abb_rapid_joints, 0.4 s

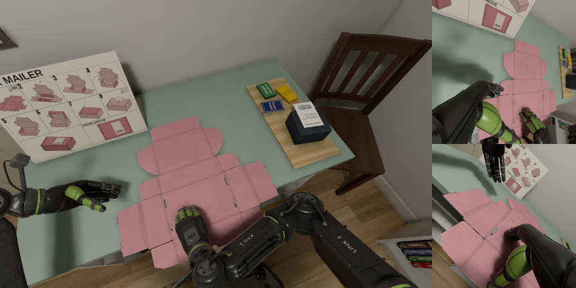R joints 53 6 -84 116 11 -104 80, 369 82 811, 12 0 -99, 98 17 11, 96, tips 15 -12 123, 21 106 124, 4 106 125, -13 107 122, -28 104 102. L joints 52 39 -21 67 90 -103 51, 517 251 929, -46 -82 -33, -66 8 74, 96, tips 15 12 123, 21 -106 124, 4 -106 125, -13 -107 122, -28 -104 102. Torso joints 356. Base. Camera 287 24 1471, 46 -17 -87, -35 -94 0
T_ROB_R: MoveAbsJ [52.7,6.1,-84.3,116.0,10.9,-104.4,80.2], vmax, fine, tool0;
T_ROB_R: g_MoveTo 96.0;
T_ROB_R: Set_thumb [14.9,-12.5,122.9];
T_ROB_R: Set_index [21.1,106.0,124.1];
T_ROB_R: Set_middle [3.7,105.8,125.2];
T_ROB_R: Set_ring [-12.5,106.7,121.6];
T_ROB_R: Set_little [-28.1,104.4,102.2];
T_ROB_L: MoveAbsJ [52.0,39.2,-21.3,66.6,90.0,-102.6,51.1], vmax, fine, tool0;
T_ROB_L: g_MoveTo 96.0;
T_ROB_L: Set_thumb [15.0,12.2,123.0];
T_ROB_L: Set_index [21.0,-106.0,124.1];
T_ROB_L: Set_middle [4.1,-106.3,125.0];
T_ROB_L: Set_ring [-12.6,-106.9,121.6];
T_ROB_L: Set_little [-28.2,-104.4,102.2];
Set_torso [355.9];
Set_base [0.0,0.0,0.0];

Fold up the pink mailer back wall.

T_ROB_R: MoveAbsJ [52.7,5.6,-98.8,116.4,-9.4,-105.8,87.4], vmax, fine, tool0;
T_ROB_R: Set_thumb [14.9,-12.0,123.1];
T_ROB_R: Set_index [21.1,105.6,124.3];
T_ROB_R: Set_middle [4.0,106.0,125.5];
T_ROB_R: Set_ring [-12.6,106.7,121.6];
T_ROB_R: Set_little [-28.2,104.3,102.2];
T_ROB_L: MoveAbsJ [51.7,35.3,-18.6,51.3,95.6,-103.2,50.3], vmax, fine, tool0;
T_ROB_L: Set_thumb [15.0,12.0,123.1];
T_ROB_L: Set_index [21.1,-105.6,124.2];
T_ROB_L: Set_middle [4.2,-105.8,125.8];
Set_base [0.0,-0.2,0.0];
